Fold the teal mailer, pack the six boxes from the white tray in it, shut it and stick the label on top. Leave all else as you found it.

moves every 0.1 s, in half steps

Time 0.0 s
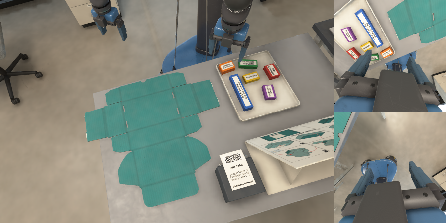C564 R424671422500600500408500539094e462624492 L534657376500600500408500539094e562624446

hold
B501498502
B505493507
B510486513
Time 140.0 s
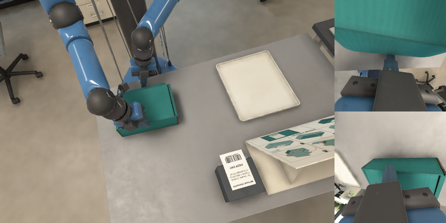C564 R462680322537593508409538481000e407616389 L453696373484596478404479480000e498626456

L504470482466494493500
R498512505 L502458477468492494500
L503456475473494497500
L503458473483498499500
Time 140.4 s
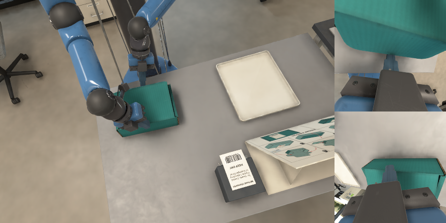C564 R463680322537593507409538481000e407616389 L454689369490589456404480480000e502626461

L504462471
L505466469506500501500
L506474468516502503500
L506482468522504505500
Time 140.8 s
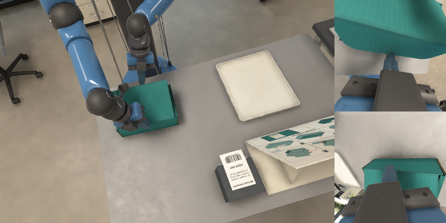C564 R463680322538592507410538481000e406616389 L455682364489591459404480480000e499626458

L505490469526506505500
L503504479523506504500
L500518489516504503500
L500516496
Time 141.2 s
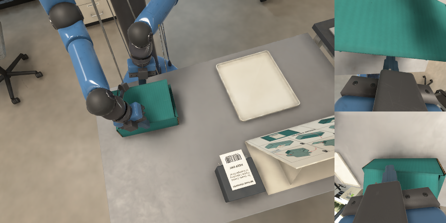C564 R463680322538592507410538481000e406616389 L455682360485595474404480480000e494627449

hold
hold
R498492504504500495500
R497466507505500489500
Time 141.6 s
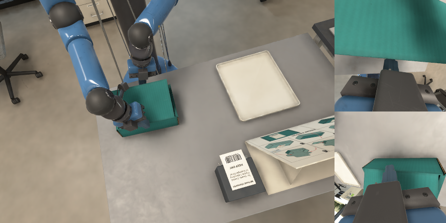C564 R462679322539592508410539481000e406617389 L455682360485596475404480480000e494627448

R487446520505500485500
R475440537504500482500 L502506501
R469448550505500480500
R468458551504500482500 L501504503502500501500
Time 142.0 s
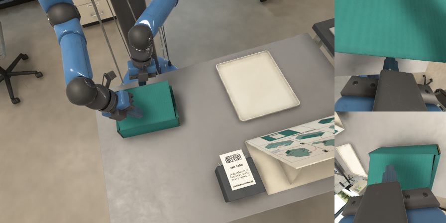C564 R458667329550586510416551483000e400621398 L455683359485596475404480480000e494627448

R475480546503498484500
R486504540503498488500
R492522532
R495530526501500498500
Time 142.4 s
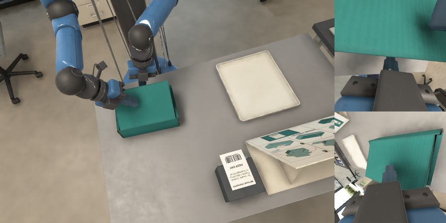C564 R454667338557581511420558483000e395624407 L455683360484596475404479480000e494627448

R496532523
R496536523
R497534516
R498526510 L502502501
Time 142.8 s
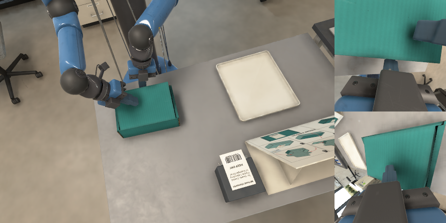C564 R453673341558581511421559483000e394625411 L455683360484596475404479480000e494627448

R499516506 L500490509
L498478523
L492472547
R499502502 L487472562
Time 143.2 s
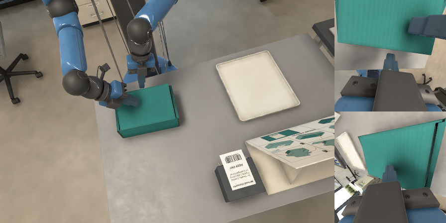C564 R453675342557581512421559483000e394625411 L454679365485596475404479480000e496627453

R500514504 L491482544
R499524506
R498524504
R500520500
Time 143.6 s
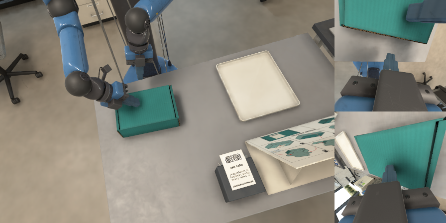C564 R453679343557581512421559483000e394625412 L453677371485596475404479480000e498626456

R500514500 L500500500
R500510500
R500506500500500500500
hold
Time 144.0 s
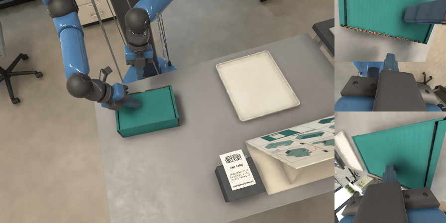C564 R453680343558581512421559483000e394625412 L453677371485596475404479480000e498626456

hold
hold
hold
hold
L497500501
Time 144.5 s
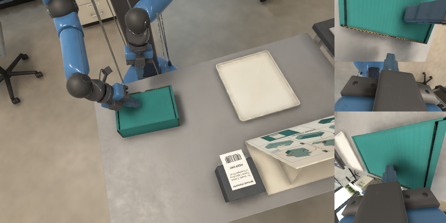C564 R453681343558581512421559483000e394625412 L453677371484596476404479480000e498626456

hold
L500500500
hold
hold
R500490500 L500486500
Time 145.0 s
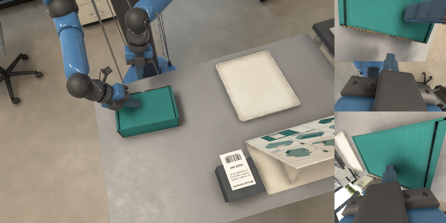C564 R453680343558581512421559483000e394625412 L453677371485596476404479480000e498626456

R496474498499500502540 L503468497500500500540
R481456494496502509540 L517452490500500500540
R460446491492504518540 L537442481500500500540
R437450485489504524540 L556444468500500500535
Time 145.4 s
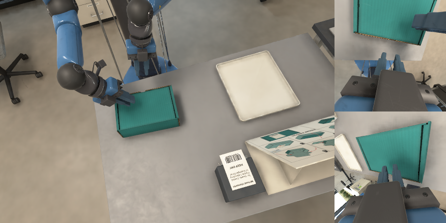C564 R447671341550586507416551482022e393626413 L459666368484596475404479480029e497627455

R416462478489504526532 L571454455501502498500
R404486470488504527500 L575476446500504496500
R399506466487504529500 L569496443497508492500
R397516465487504529500 L559506452492514483500
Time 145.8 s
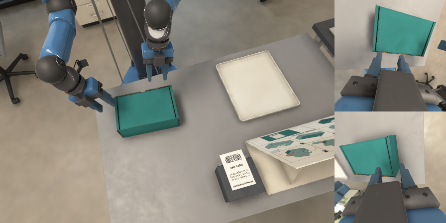C564 R426668335532595497407531481047e391626414 L474661357487596475403483485042e494627448

R400516468488504527500 L548508460491520476500
R417512476489504524500 L544506465490524474500
R438508481492502518500 L543504467488526473500
R466506489495500511500 L543506467488524473500
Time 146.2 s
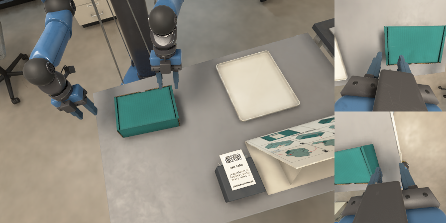C564 R409671330517598489403515482047e390626414 L484663349500595468400502504042e494627445

R488502497 L544506465489524475500
R498500499 L545504463489524475500
L544504465489524475500
L542504464489524475500
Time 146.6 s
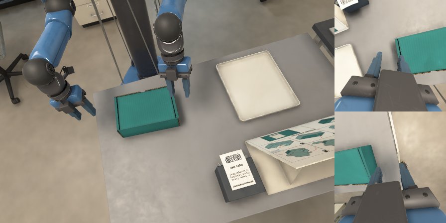C564 R409671329516598489403514481047e390626414 L494664341511591460405521522042e494627443

L542504464489524475500
L540502465490524474500
L542502466490524474500
L542504464489524475500
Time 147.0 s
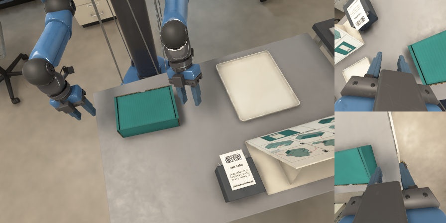C564 R409671329516598489403514481047e390626414 L503665333520585451416541537042e494627441

L541504463489524475500
L540502465489524475500
L540500465487524475500
L540502465487524475500
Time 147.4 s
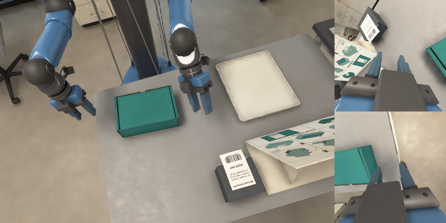C564 R409671329516598489403514481047e390626414 L512666325525576440434559547042e494626440

L540502465489524475500
L541502463489524475500
L541502463489524475500
L538506464489524475500
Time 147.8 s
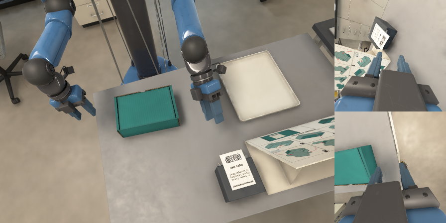C564 R409671329516598489403514481047e390626414 L521666317526566430456573552042e495626438

L533510465489524475500
L529516465489524475500
L527522464490524478500
L523534462491520481500
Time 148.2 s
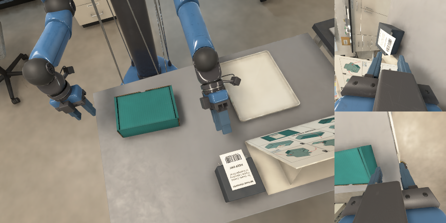C564 R409671330516598489403514481047e390626414 L528671309523556420479583552042e497626434

L522546461494514484500
L516552465497508492500
L509550471
L503530484
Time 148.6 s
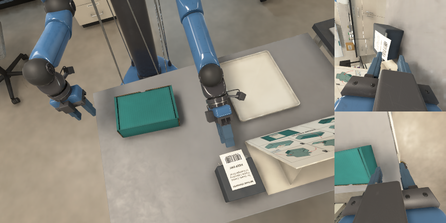C564 R409671329516598489403514481047e390626414 L531682302522553418487585551042e500623424

L500508496500500500500
L498500504
hold
hold
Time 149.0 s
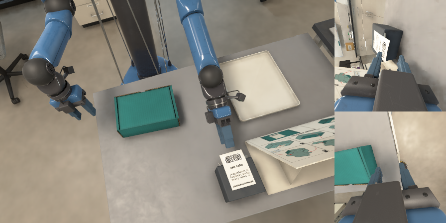C564 R409671330516598489403514481047e390626414 L531682302522553418487585551042e500623423

hold
L506502472500500500495
L512502448500502500486
L512500448
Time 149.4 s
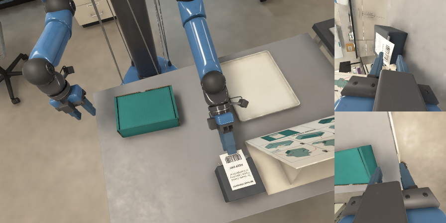C564 R409671330516598489403514481047e390626414 L533682295521553418487585551029e502620416

L509502465
L504500482
hold
L499500502
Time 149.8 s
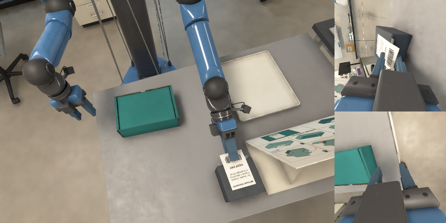C564 R409671329516598489403514481047e390626414 L534682291521553418487585551028e504618410

hold
L500500500500500500471
hold
hold
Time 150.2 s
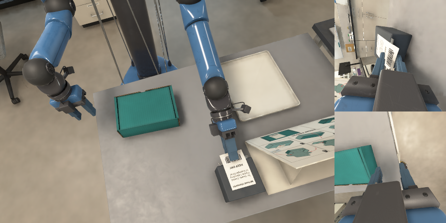C564 R409671329516598489403514481047e390626414 L534683291521553418487585551028e504618410

hold
hold
hold
hold
